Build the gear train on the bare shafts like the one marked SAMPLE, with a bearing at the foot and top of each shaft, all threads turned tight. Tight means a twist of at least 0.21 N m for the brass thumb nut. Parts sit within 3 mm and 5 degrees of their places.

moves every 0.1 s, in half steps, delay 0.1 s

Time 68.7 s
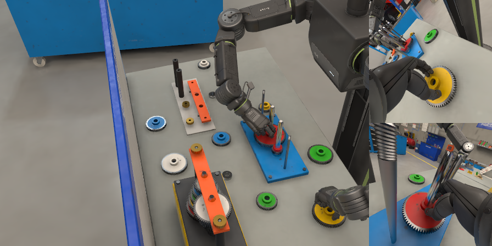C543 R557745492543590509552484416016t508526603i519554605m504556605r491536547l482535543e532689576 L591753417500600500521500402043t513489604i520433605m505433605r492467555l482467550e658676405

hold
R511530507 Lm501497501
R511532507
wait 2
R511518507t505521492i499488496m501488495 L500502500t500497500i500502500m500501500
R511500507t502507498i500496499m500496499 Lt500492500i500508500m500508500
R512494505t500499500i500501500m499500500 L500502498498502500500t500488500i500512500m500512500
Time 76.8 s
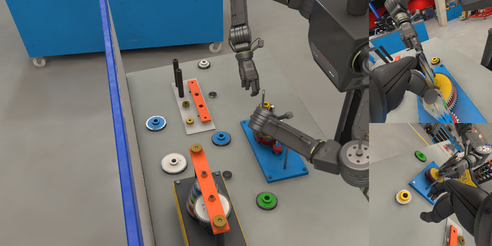C543 R549736538500600500527500404040t513513604i519565605m505566605r492534555l482533550e549665629 L558736492538591519524510403025t513481604i520446604m506440606r491464547l482465543e598692410

R565550494500456500500e471522465 L459460450495500508500t500506500r500502506l500502505
R553540495500464500500e477522472 L466486414492500515500t500502500m500499499
R539528496500476500500e484518480 L479512387490500519500r500500503l500500503
R526516499500486500500e491510489 L490526374488500523500r500500502l501500501
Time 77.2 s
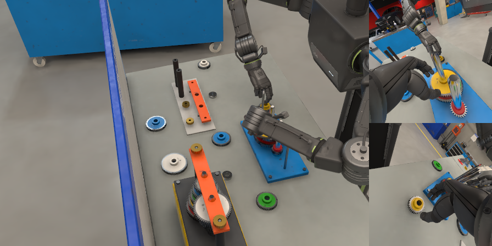C543 R558744537499600500550500413040t513513604i519565605m505566605r492534555l482533550e544669623 L551731483533593517524509403040t513487604i520435605m506434605r492466553l482467548e598689409

R514508499500492500500e495506493 L495534371488500523500r500500502l501500501
Re496502496 L497536371488500523500l501500501
L497538371486500523500l500500501
L497538371486500525500r500500501
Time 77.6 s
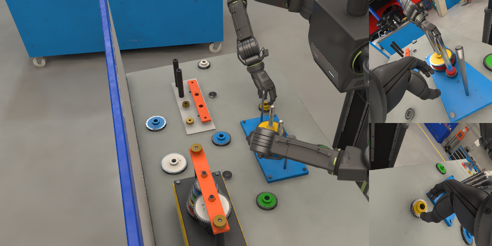C543 R561745536500600500554500416040t513513604i519565605m505566605r492534555l482533550e543671622 L549736461521597511523506403040t513487604i520435605m506434605r492466555l482467549e609687404

L495538371486502525500
L496536373488502523500
L497532389488502521500
L499526411490500517500
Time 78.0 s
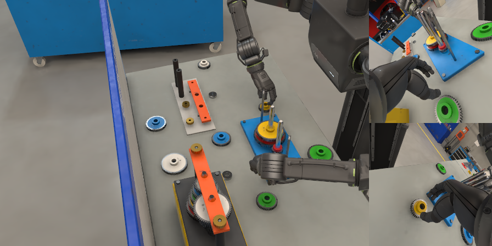C543 R561745536500600500554500416040t513513604i519565605m505566605r492534555l482533550e543670622 L548743440507600504522502402040t513487604i520435605m506434605r492466556l482467550e618686402

L498518440493500511500
L500510464495500508500
hold
L501500494
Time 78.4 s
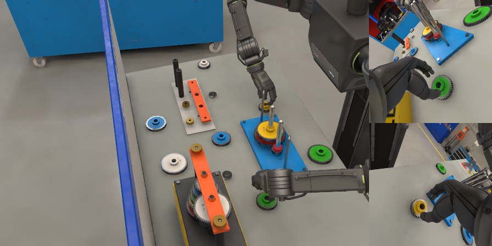C543 R561745536500600500554500416040t513513604i519565605m505566605r492534555l482533550e543670622 L547746429501600501522501402040t513487604i520435605m506434605r492466556l482467550e621686402

hold
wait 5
L502498504
hold
hold
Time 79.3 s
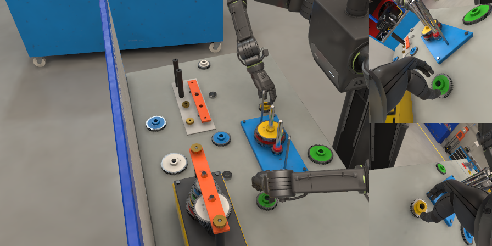C543 R561745536500600500554500416040t513513604i519565605m505566605r492534555l482533550e543670622 L547746429500600500522500402040t513487604i520435605m506434605r492466556l482467550e621686402

hold
R502514502
R502528502
R502534502
R502532502
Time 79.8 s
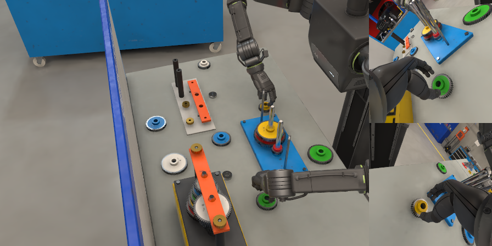C543 R561747536500600500554500416040t513513604i519565605m505566605r492534555l482533550e542672621 L547746429500600500522500402040t513487604i520435605m506434605r492466556l482467550e621686402

R502524502
R502516502
hold
hold
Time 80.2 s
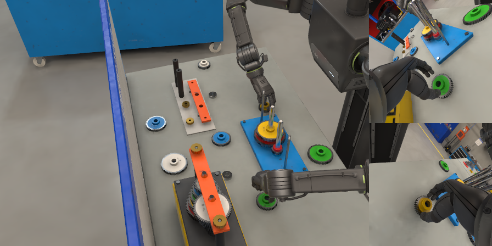C543 R561752536500600500554500416040t513513604i519565605m505566605r492534555l482533550e542674620 L547746429500600500521500402040t513487604i520435605m506434605r492466556l482467550e621686402

hold
hold
R502500500500502500500t500506500i500495500m500494500
Rt500511500i500489500m500489500
Rt500512500i500488500m500488500
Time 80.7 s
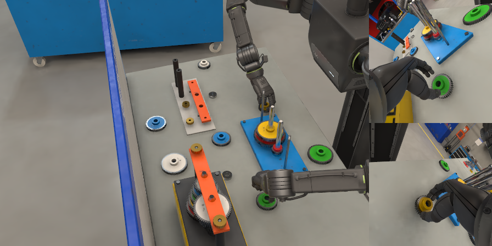C543 R561752536500600500554500416034t513516604i519563605m505562605r492534555l482533550e542674620 L547746429500600500522500402040t513487604i520435605m506434605r492466556l482467550e621686402

R502500502m500495500
Rt500502499i500501499m500501499
Rt501508497i499499498m500499498r500500498l500500498
Rt502513496i499496498m500496497
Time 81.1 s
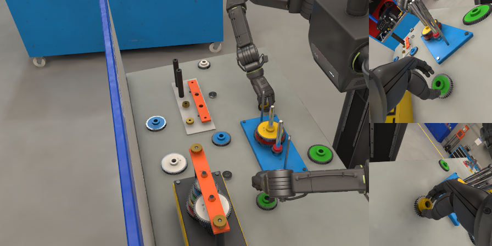C543 R561752536500600500553500415024t512521605i520558605m505557605r492534555l482533550e542674620 L547746429500600500522500402040t513487604i520435605m506434605r492466556l482467550e621686402

Rt502511497i499494499r500500497
R502496500t501512497i499491498m500493498l501500498e501508506
R502492500r500500498e503510508
R504474496r500500498l501501498e505502509 Le496494500
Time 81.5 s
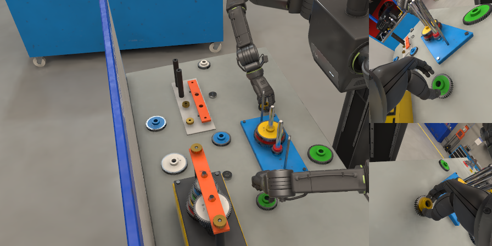C543 R561752536500600500553500415022t513523604i520558605m505556604r492534552l482533547e542675620 L547746429500600500521500402040t513487604i520435605m506434605r492466556l482467550e621686402

R507454487500502500500r500500498l500500498e500488500
R517426468500504500500e490466479
R525404446500506500500t501513496r500500498l500500498e480448460
R533388431498508500500e477434446
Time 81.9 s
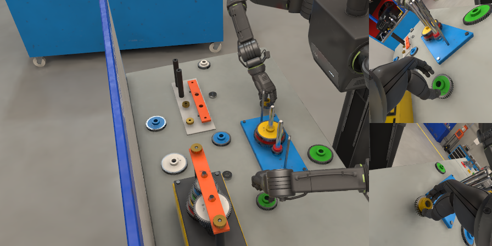C543 R562744533500600500552501415022t513522604i520557605m505556605r492534550l482533545e542673620 L547746429500600500521500402040t513487604i520435605m506434605r492466556l482467550e621685402

R536382423498508500500e476428433
R536382419498508500500r500501498l500501499e479426426
R533386413500508498500e483424412
R524394404500508498500e485430404
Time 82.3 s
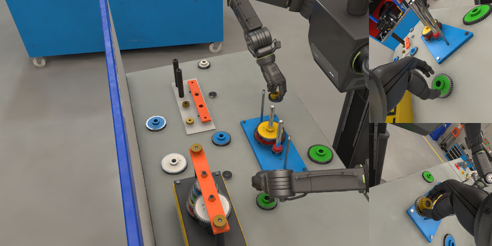C543 R567725520499600500548500412022t513522604i520557605m505556605r492535548l482534543e538662610 L547746429500600500521500402040t513487604i520435605m506434605r492466556l482467550e621685402

R515404393498508500500e490438397
R504420382498508500500e493452389
R492436373498510500500e495466385
R481454367498510500500e496486381
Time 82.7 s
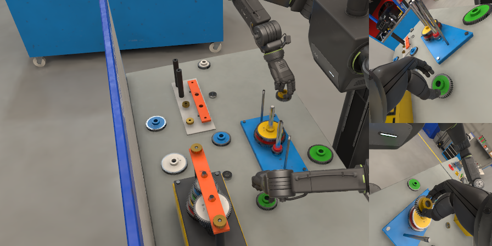C543 R569710502500600501544501410022t513522604i520557605m505556605r492535548l482534543e536650593 L547746429500600500521500402040t513487604i520435605m506434605r492466556l482467550e621685402

R471470370498510500500e499500385
R469484388e499512403
R472494415e501514426
R481500446496504502500
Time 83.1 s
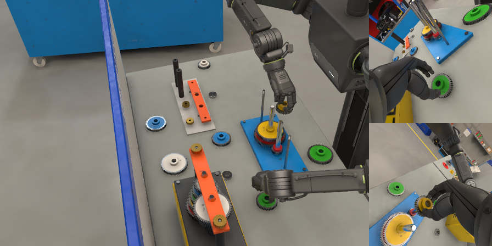C543 R564705481501600501540501408022t513522604i520557605m505556605r492535548l482534543e535649574 L547746429500600500522500402040t513487604i520435605m506434605r492466556l482467550e621685402

R487502471
R493502487498502502500
hold
hold
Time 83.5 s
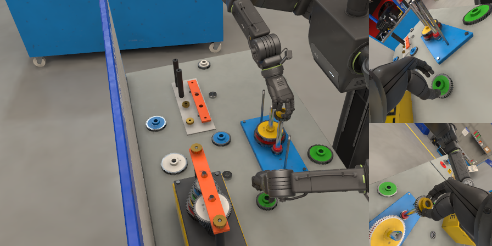C543 R562706475500600500539500408022t513522604i520557605m505556605r492535548l482534543e536650568 L547746429500600500521500402040t513487604i520435605m506434605r492466556l482467550e621685402

R500498502
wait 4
R502498504
hold
hold
R499514506
R499530506
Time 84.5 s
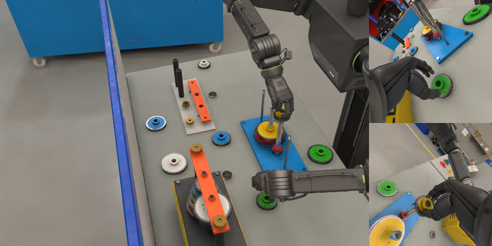C543 R562706475500600500538500408022t513522604i520557605m505556605r492535548l482534543e536650568 L547746429500600500522500402040t513487604i520435605m506434605r492466556l482467550e621685402

R499544506
R500546504500500498500
R502546502501500494500
R500544502501500486500
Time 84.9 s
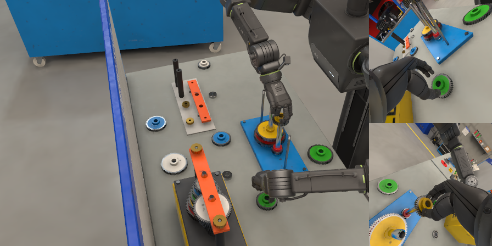C543 R562712475500600500538500408022t513522604i520557605m505556605r492535548l482534543e535653567 L547746429500600500522500402040t513487604i520435605m506434605r492466556l482467550e621685402

R498544504502502476500
R495542506505502468500
R497542506506500462500e488584501
R497544506506500458500e492588501
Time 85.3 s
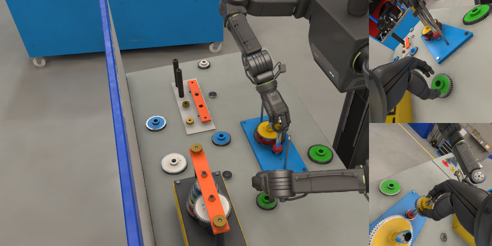C543 R561719475511599501538497407021t512523604i520558605m505556605r492535548l482534543e532663567 L547746429500600500522500402040t513487604i520435605m506434605r492466556l482467550e621685402

R497546506506500456500
R497548506506500458500
R499562506505498470500
R501576506502498482500
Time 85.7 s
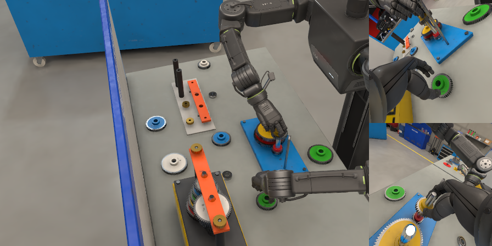C543 R561726475534594505536492407021t511524603i520558605m505557605r492535548l482534543e531677568 L547746429500600500522500402040t513487604i520435605m506434605r492466556l482467550e621686402

R503572506t503511498r500501499l500501500
R503556506m500491497e507536493
R506532505
R506516505
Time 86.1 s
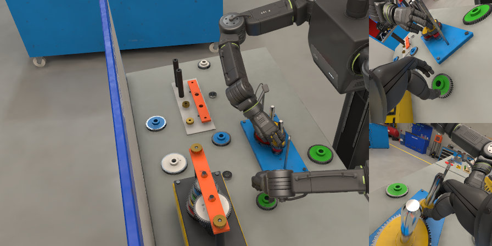C543 R561738475542591506536489407019t511525604i519555604m505558605r492536547l482535543e532688567 L547746429500600500522500402040t513487604i520435605m506434605r492466556l482467550e621686402

hold
hold
R506500505t503508498i500496500m500492498
R506498505t501503499i500499500m500497499
R506494505t500499500i500501500m500501500
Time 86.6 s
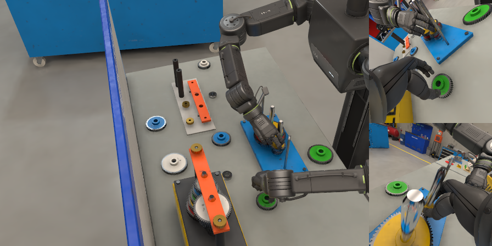C543 R561739475542591506536489407019t511524604i520555605m505558606r492536547l482535543e533688567 L547746429500600500521500402040t513487604i520435605m506434605r492466556l482467550e621685402

R506488505t500499500i500502500
R504478504t500498500i500503500m500502500
R500466502t500498500i500503500m500502500
R492446499t501493500i500506500m500505499r500499501l500499501
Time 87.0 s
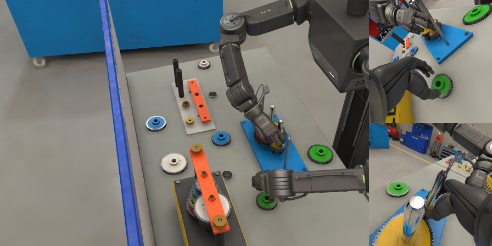C543 R562737476542591506536489407024t511522604i520557604m504560606r492536547l482535543e532687567 L547746429500600500522500402040t513487604i520435605m506434605r492466556l482467550e621685402

R484424494t501492500i500507500r500498503l500500502
R477400492t501493501i500505501m501503500r500499505l500499503e497448492
R479386490i500503501r500499504l501498504e497436488
R503388492499500506500t501498500l501498504
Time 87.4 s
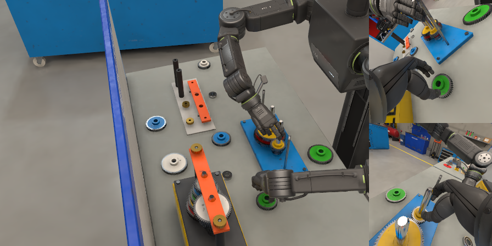C543 R559725474541591506536489407038t512514604i520564605m505565605r492534551l482534545e532682567 L547746429500600500521500402040t513487604i520435605m506434605r492466556l482467550e621685402

R535406493499498512500t501499500i500501500r500500502l500500502
R568460499498496518500r500500502l500500501
R590516503496496524500l500500502
R600562506495494526500r500500502e509466475
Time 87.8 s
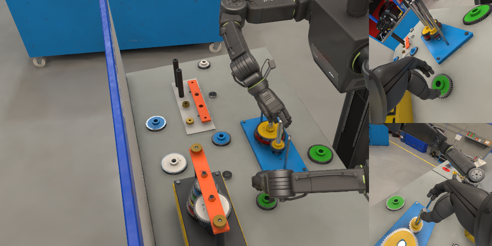C543 R564712473535594506538492408040t512513604i520565605m505565606r492534553l482533548e532670565 L547746429500600500522500402040t513487604i520435605m506434605r492466556l482467550e621685402

R600582506493494527500 L500498502
R598592506493494527500
R598596506493494527500e525472434
R598596510495494528500e525504428
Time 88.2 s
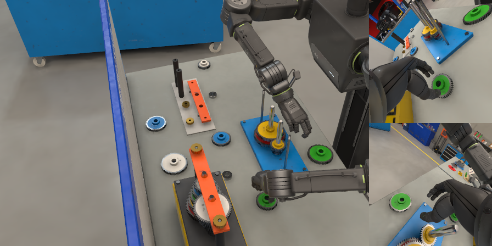C543 R580726473519598504541496409040t513513604i520565605m505565606r492534555l482533550e534664560 L547746429500600500521500402040t513487604i520435605m506434605r492466556l482467550e621685402

R596594509495492526500e516550437
R582580508494494522500e513580449
R566564504492496517500e508590465
R546542503493498513500e508578479
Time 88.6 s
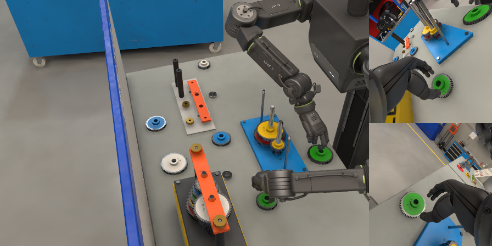C543 R594742474505600502545500411040t513513604i520565605m505565606r492534555l482533550e537668549 L547746429500600500522500402040t513487604i520435605m506434605r492466556l482467550e621685402

R528524501e505560490
R516512502
hold
hold
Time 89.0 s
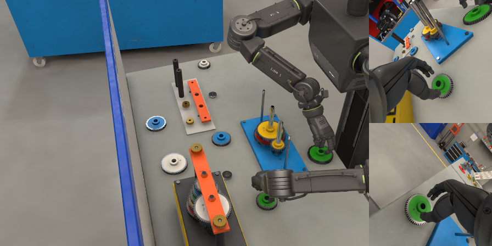C543 R598746474500600500546500411040t513513604i520565605m505565606r492534555l482533550e538679547 L547746429500600500521500402040t513487604i520435605m506434605r492466556l482467550e621685402

hold
R500514502e500522504
R498528502e501546508
R498534502e503558510
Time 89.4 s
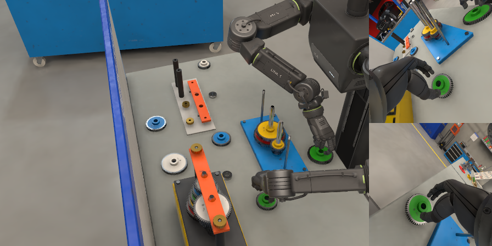C543 R598747474500600500546500411040t513513604i520565605m505565606r492534555l482533550e538681547 L547746429500600500522500402040t513487604i520435605m506434605r492466556l482467550e621685402

R500532502e503552510
R502524502e505544507
R502516502e505538507
R502508502e501524508
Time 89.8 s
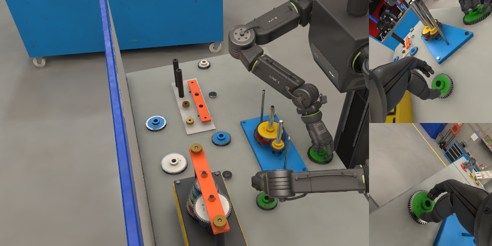C543 R598752474500600500546500411040t513513604i520565605m505565606r492534555l482533550e538689549 L547746429500600500522500402040t513487604i520435605m506434605r492466556l482467550e621685402

hold
Rm500501500
hold
hold
Rt500506500i500494500m500494500e502510502
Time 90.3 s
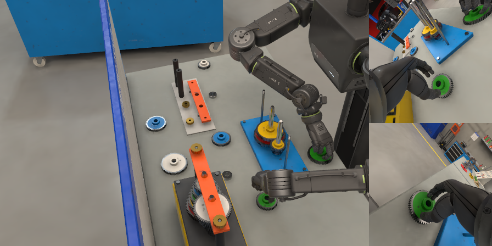C543 R598753474500600500546500411040t513513604i520566605m505566605r492534555l482533550e539692549 L547746429500600500522500402040t513487604i520435605m506434605r492466556l482467550e621685402

R500504502500502500500t500511500i500489500m500489500
Rt500512500i500488500m500488500e504516502
R500504502t500512500i500494500
Rt500502499i500497499m500498499
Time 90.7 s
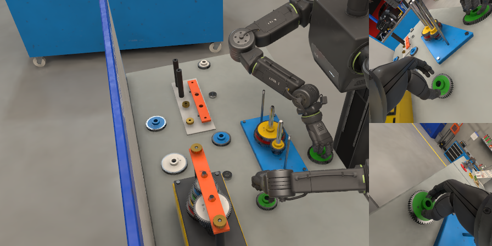C543 R598752474500600500545500411024t513521605i520558606m505557606r492534555l482533550e539693550 L547746429500600500522500402040t513487604i520435605m506434605r492466556l482467550e621685402

Rt501510497i499494498m500496498r500500499l500500498
Rt502518494i498490497m499492496r500500497
Rt502520493i498489496m499491496l501500498
R502500502t502521493i498487496m500489496r500500498l501501498e502510502
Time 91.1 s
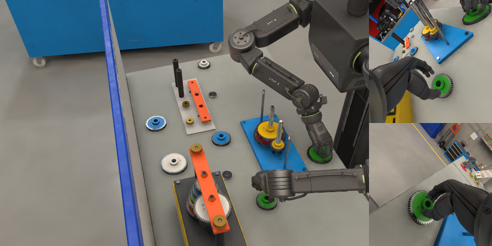C543 R598753474501600500545500411022t512522604i520557605m505556605r492534553l482533548e539694550 L547746429500600500522500402040t513487604i520435605m506434605r492466556l482467550e621685402

R502496502r500500498e504518504
R498478504r500500498l500500498e499514512
R489456509e496512520
R470426519500502502500t502519494i499489497m499491497r500500498l500500498e484494537
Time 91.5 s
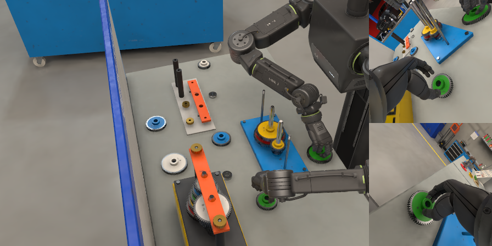C543 R597751474500600500545500411021t512522604i520556605m506555605r492534551l482534546e539696551 L547746429500600500522500402040t513487604i520435605m506434605r492466556l482467550e621685402

R449400527t502521493i499488497m499490496r500500498e473468550
R434384534500504500500l500501498e468442555
R428378537500504500500r500501498e468426559
R426376537500504500500e472422562
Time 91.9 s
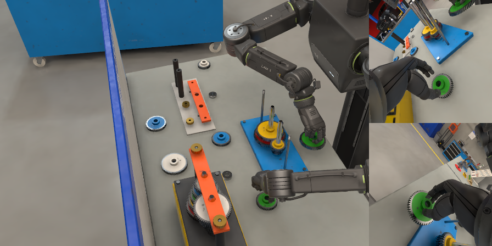C543 R589736478500600500544500410021t512522604i521556605m505554605r492534549l482534544e536693558 L547746429500600500522500402040t513487604i520435605m506434605r492466556l482467550e621685402

R428374539500504500500e478422562
R428374539500504500500e484428561
R426378539500504500500t503521493m500491497r499501499l500501499e488434561
R417392542500504500500
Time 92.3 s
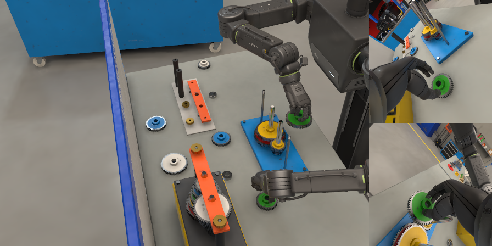C543 R577716484500600500542500409021t512522604i521556606m505554605r492535547l482534543e531681569 L547746429500600500522500402040t513487604i520435605m506434605r492466556l482467550e621685402

R413412546500504500500
R419450542500504500500
R432484536500504500500
R453504524
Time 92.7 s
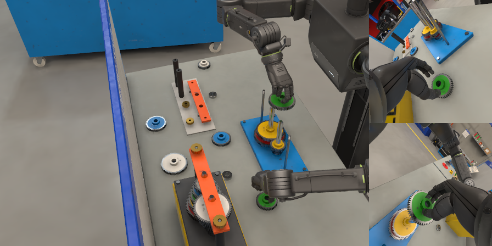C543 R563704491500600500539500408021t512522604i521556606m505554605r491535547l482535543e530674580 L547746429500600500521500402040t513487604i520435605m506434605r492466556l482467550e621685402

R472508515
hold
hold
hold
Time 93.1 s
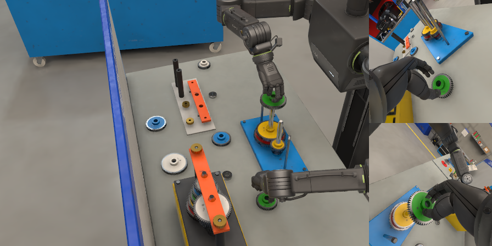C543 R558705493500600500539500408021t512522604i521556606m505554605r491535547l482535543e531676585 L547746429500600500521500402040t513487604i520435605m506434605r492466556l482467550e621685402

R502498502
hold
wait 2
R502512500 L502512502
R502528496 L502526504
